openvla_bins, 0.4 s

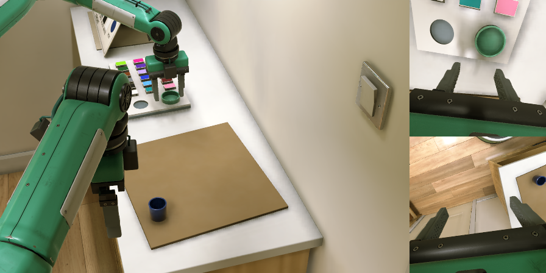R -145 105 912, 1 79 62, -12 -61 78, 110. L -102 -121 1617, 1 79 62, 96 -19 23, 61. Camera 974, -1 -79 -62

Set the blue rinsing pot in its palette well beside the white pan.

128 128 128 128 128 128 255 127 178 59 128 127 127 125
